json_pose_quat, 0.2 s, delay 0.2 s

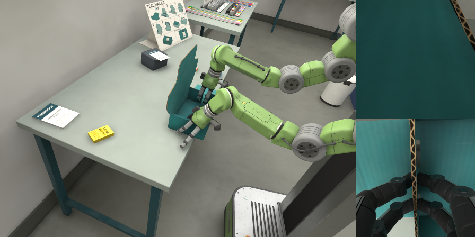R 544 -243 833, 13 -3 -99, 21 98 0, 0, tips 19 -6 145, 18 6 145, -18 6 144, -18 -6 144. L 600 -15 813, 51 -8 -86, 17 98 1, 126, tips 18 101 131, 18 -107 124, -18 1 140, -18 22 152. Base. Camera 597 738 1506, 4 -76 -65, -98 -17 13
{"right": {"position": [0.544, -0.243, 0.833], "rotation": [0.068, 0.108, 0.992, -0.009], "gripper": 0.000, "thumb": [0.019, -0.006, 0.145], "index": [0.018, 0.006, 0.145], "middle": [-0.018, 0.006, 0.144], "ring": [-0.018, -0.006, 0.144]}, "left": {"position": [0.600, -0.015, 0.813], "rotation": [0.268, 0.084, 0.959, -0.020], "gripper": 0.126, "thumb": [0.018, 0.101, 0.131], "index": [0.018, -0.107, 0.124], "middle": [-0.018, 0.001, 0.140], "ring": [-0.018, 0.022, 0.152]}, "base": [0.000, 0.000, 0.000]}

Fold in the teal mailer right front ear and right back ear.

{"right": {"position": [0.542, -0.243, 0.822], "rotation": [0.060, 0.108, 0.992, -0.007], "thumb": [0.019, 0.022, 0.127], "index": [0.018, -0.033, 0.117], "middle": [-0.018, -0.031, 0.117], "ring": [-0.018, 0.031, 0.118]}, "left": {"position": [0.604, -0.017, 0.819], "rotation": [0.224, 0.127, 0.965, -0.044], "index": [0.018, -0.107, 0.125], "middle": [-0.018, 0.006, 0.139], "ring": [-0.018, 0.015, 0.149]}}
